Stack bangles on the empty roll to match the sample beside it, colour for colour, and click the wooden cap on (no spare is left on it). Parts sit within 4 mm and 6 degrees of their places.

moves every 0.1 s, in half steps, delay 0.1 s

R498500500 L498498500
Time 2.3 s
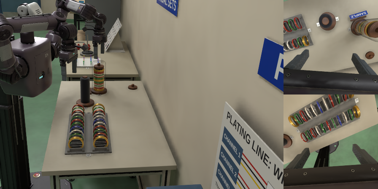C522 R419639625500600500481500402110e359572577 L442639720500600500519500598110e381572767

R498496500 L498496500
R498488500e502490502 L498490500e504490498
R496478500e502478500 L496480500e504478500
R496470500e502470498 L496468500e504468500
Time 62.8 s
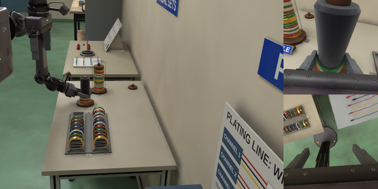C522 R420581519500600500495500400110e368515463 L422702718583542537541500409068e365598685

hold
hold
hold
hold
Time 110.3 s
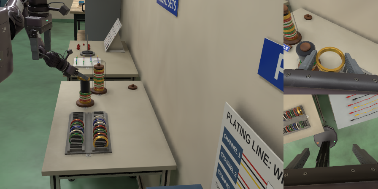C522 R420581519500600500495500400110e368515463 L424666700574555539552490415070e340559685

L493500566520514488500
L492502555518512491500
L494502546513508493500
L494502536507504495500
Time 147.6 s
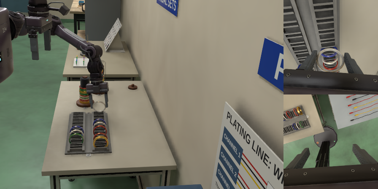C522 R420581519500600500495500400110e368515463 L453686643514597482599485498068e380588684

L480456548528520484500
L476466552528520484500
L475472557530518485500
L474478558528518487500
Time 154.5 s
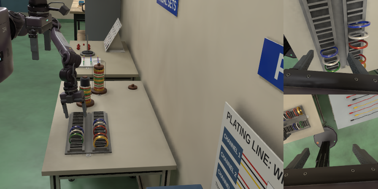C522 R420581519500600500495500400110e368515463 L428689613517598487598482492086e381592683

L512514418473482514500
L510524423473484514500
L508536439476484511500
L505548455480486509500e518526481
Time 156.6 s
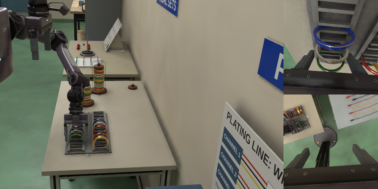C522 R420581519500600500495500400110e368515463 L432709591506591460599500516075e391607672

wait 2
L498498499500500500492
L498484499
L498458499
L499436502505504497500
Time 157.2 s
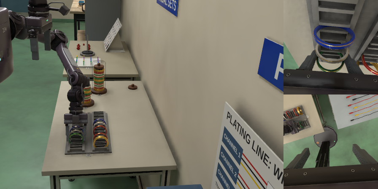C522 R420581519500600500495500400110e368515463 L432708591506591460599500516068e391606673

L497424503518512491500
L499420517526516487500
L496424540527518486500
L494436562528520487500
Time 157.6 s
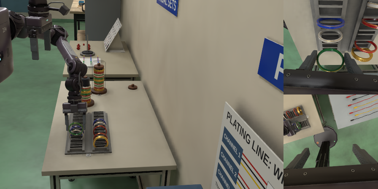C522 R420581519500600500495500400110e368515463 L432692593509595470599493509068e392600675

L493454579530520485500
L493468589530520485500
L492478593530520485500
L493482592528520484500
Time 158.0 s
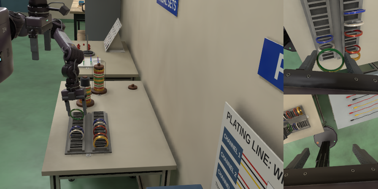C522 R420581519500600500495500400110e368515463 L431681609517598488598482491068e386592681

L491484591528520484500
L490484592530518485500
L491484591530518485500
L493482589528520484500
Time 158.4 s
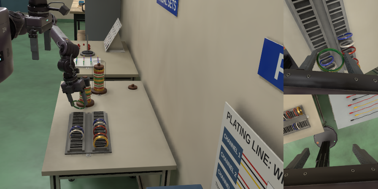C522 R420581519500600500495500400110e368515463 L430678630528596506592475472068e374585686

L491482591528520484500
L491482591528520484500
L490484589528520484500e413454500
L491482588528520484500
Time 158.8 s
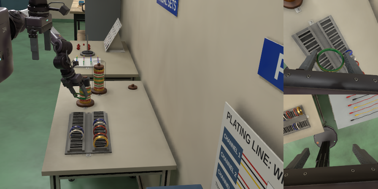C522 R420581519500600500495500400110e368515463 L428674651541589521584473452068e357576689

L493482589528520484500
L493482589528520484500
L493482589529520483500
L491482591529520483500
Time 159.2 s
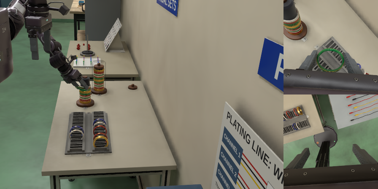C522 R420581519500600500495500400110e368515463 L427671671554578532572476435068e342565687

L493482589529520483500
L493484589529520483500e497490500
L491486588528520484500e502504501
L490490582528520484500
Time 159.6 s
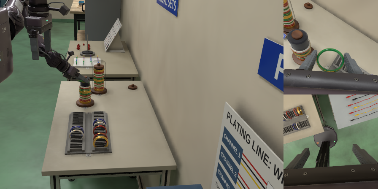C522 R420581519500600500495500400110e368515463 L425667691568562538559484421068e339560685

L491494575527518486500
L493498566523514488500
L493502556519512489500
L495502547515510491500
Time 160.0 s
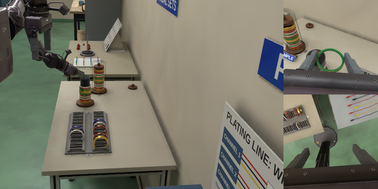C522 R420581519500600500495500400110e368515463 L424666709579547539546495411068e343563687

L494502539509506495500
L494500526
L495498509
L497498500
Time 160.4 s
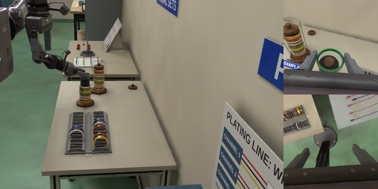C522 R420581519500600500495500400110e368515463 L423667718583541538541500409068e346566688

hold
hold
hold
hold
hold
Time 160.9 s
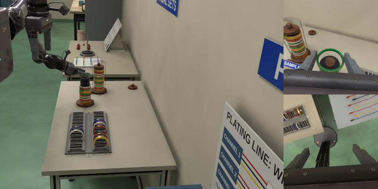C522 R420581519500600500495500400110e368515463 L423667718583541538542500409068e346566688

hold
L497508495503500500500
L497518495
L498528496
L498536499
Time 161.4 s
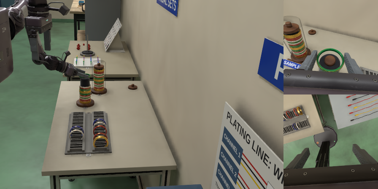C522 R420581519500600500495500400110e368515463 L423670717583541538542501409068e348569688

L498542499
L497544497
L497538497
L497528497500500500518
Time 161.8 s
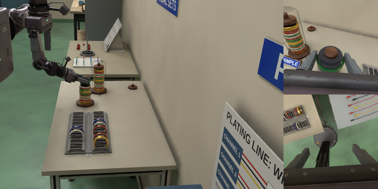C522 R420581519500600500495500400110e368515463 L423679717583541538541501409068e355577689

L497514497
hold
hold
hold
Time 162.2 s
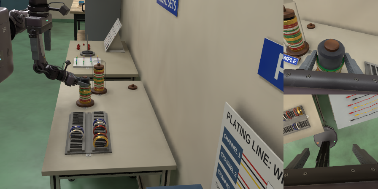C522 R420581519500600500495500400110e368515463 L423683717583541538541501409069e358581689

hold
hold
hold
L468498485
L441498471499498502500
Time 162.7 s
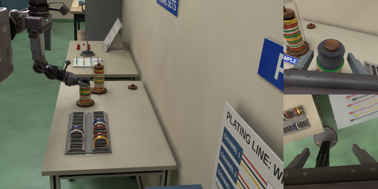C522 R420581519500600500495500400110e368515463 L423683717583541538541501409086e358581689

L443500459488490506500
L462500449478484511500
L491502441473482514500
L516504436473482514500e481458498
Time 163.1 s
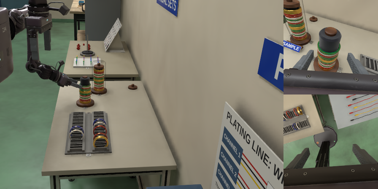C522 R420581519500600500495500400110e368515463 L412683709578548540548495412086e354576689

L529506436473482514500
L530506437473482514500
L532504438473482514500
L530504437473482514500
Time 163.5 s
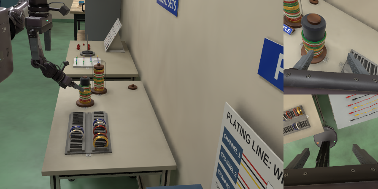C522 R421581519500600500495500400110e368515463 L418685696567564538561483422086e351569688

L530502437473482514500
L530502437472482516500
L531504435472482516500
L530506437472482516500
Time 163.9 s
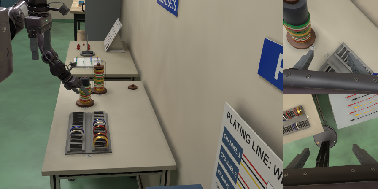C522 R420581519500600500495500400110e368515463 L425686682554578532573476436086e350569688

L530504437472482516500
L529504439475480516500
L527504437475480516500
L529504436473482514500
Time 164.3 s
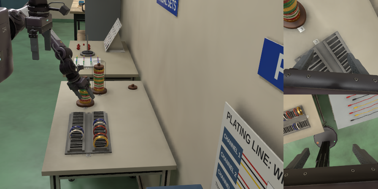C522 R420581519500600500495500400110e368515463 L433687668541589521584473453086e356575689

L529502436472482516500
L529502436472482516500
L530504437473482514500
L531504435475482516500
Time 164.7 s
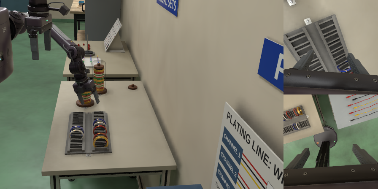C522 R420581519500600500495500400110e368515463 L440688655528596507592475471086e367583688

L531502435473480514500
L530502434473480514500e553520481
L529506436473482514500
L530510437474482513500
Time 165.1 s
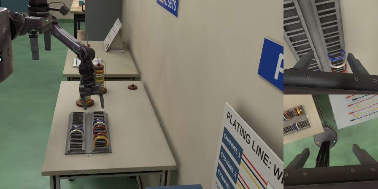C522 R420581519500600500495500400110e368515463 L447689640517598490598482490086e379589684

L528522440474482513500
L525530446474484513500
L518538458477484512500
L511542470478486511500
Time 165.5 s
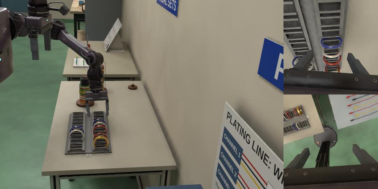C522 R420581519500600500495500400110e368515463 L454694628510596472599492506086e388595679

L504546483484488507500
L500544490489492504500
L498540493493496502500
L498534496
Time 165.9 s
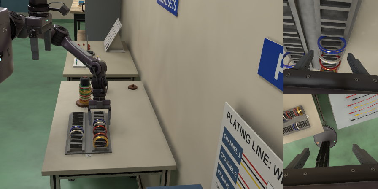C522 R420581519500600500495500400110e368515463 L456704623506592461599500515086e392601675

L498518496
hold
L498498499
hold
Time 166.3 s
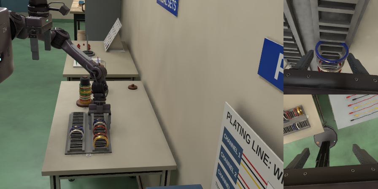C522 R420581519500600500495500400110e368515463 L456709623506591460599500516086e393604673

L498498499500500500476
hold
hold
hold
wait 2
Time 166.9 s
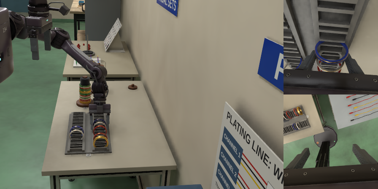C522 R420581519500600500495500400110e368515463 L456709623506591460599501516068e393604673

L498494499
L498472499501500498500
L498446499504502498492
L497432500512508494500
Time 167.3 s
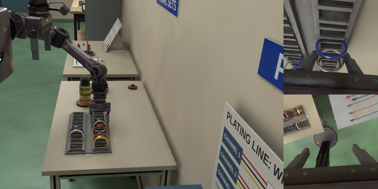C522 R421581519500600500495500400110e368515463 L456705623507592461599500516068e392603674

L497426500522514489500
L497422503527518486500
L498422509527520486500
L492430527528520487500
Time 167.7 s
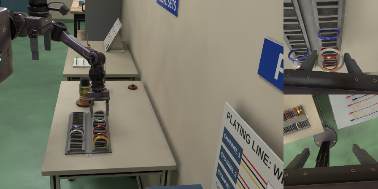C522 R420581519500600500495500400110e368515463 L456689624511596475599489504068e390595678

L483438543530520485500
L478452559528520484500
L475464567527520486500
L474474571527520486500
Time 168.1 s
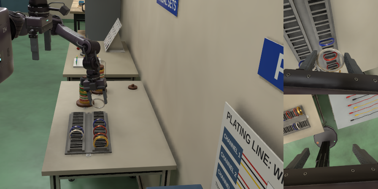C522 R420581519500600500495500400110e368515463 L453677635520598494597479485068e384589682

L472480573530520485500
L472484573530518485500
L474484571528518484500
L472486570528520484500
